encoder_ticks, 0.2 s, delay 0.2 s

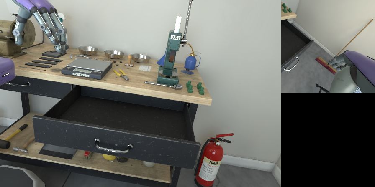R joints 31 123 6 18 -90 -26, 511 -196 1182, 0 0 -100, 100 0 0, 93, tips 15 -10 122, 21 103 119, 4 105 123, -13 105 119, -28 101 98. Torso joints 618. Camera 793 -668 1298, -5 91 -40, 99 11 12
2402,3447,6,2254,1023,1756,93,15,-10,122,21,103,119,4,105,123,-13,105,119,-28,101,98,618

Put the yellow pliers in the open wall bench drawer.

2375,3437,7,2245,1036,1765,93,15,-10,122,21,103,119,4,104,123,-13,105,119,-28,101,98,618
